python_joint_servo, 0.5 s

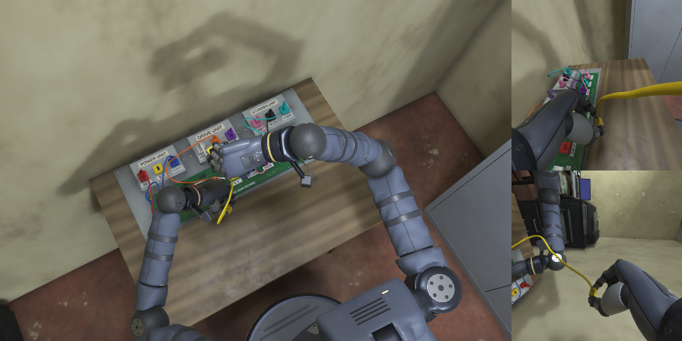R joints 93 11 -42 91 76 -75 -44, 542 83 490, 73 30 -62, -28 95 13, 4, tips 15 33 124, 15 60 126, 7 45 62, -10 43 55, -22 42 50. L joints 59 32 -47 89 95 -83 -11, 515 76 144, -37 -18 -91, -42 91 -1, 3, tips 15 -33 124, 16 -59 125, 7 -45 63, -10 -41 56, -22 -42 51. Torso joints 665. Base. Camera 152 223 1489, 30 -19 -94, -47 -88 3
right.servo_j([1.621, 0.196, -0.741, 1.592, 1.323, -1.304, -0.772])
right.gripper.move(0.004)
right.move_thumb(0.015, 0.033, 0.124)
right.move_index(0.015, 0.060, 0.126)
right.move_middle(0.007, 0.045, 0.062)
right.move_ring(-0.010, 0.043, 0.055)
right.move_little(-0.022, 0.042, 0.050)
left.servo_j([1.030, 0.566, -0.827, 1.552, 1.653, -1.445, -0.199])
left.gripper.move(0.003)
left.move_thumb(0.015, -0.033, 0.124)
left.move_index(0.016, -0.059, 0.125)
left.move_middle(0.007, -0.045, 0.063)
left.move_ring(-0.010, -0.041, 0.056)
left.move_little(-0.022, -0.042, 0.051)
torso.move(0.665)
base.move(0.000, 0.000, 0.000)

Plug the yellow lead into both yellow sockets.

right.servo_j([1.555, 0.174, -0.702, 1.444, 1.484, -1.379, -0.686])
right.gripper.move(0.000)
right.move_thumb(0.017, 0.051, 0.118)
right.move_index(0.018, 0.041, 0.119)
right.move_little(-0.021, 0.042, 0.050)
left.servo_j([1.093, 0.606, -0.824, 1.537, 1.624, -1.394, -0.064])
left.gripper.move(0.000)
left.move_thumb(0.019, -0.068, 0.108)
left.move_index(0.023, -0.027, 0.108)
left.move_ring(-0.010, -0.043, 0.055)
left.move_little(-0.021, -0.042, 0.051)
torso.move(0.663)
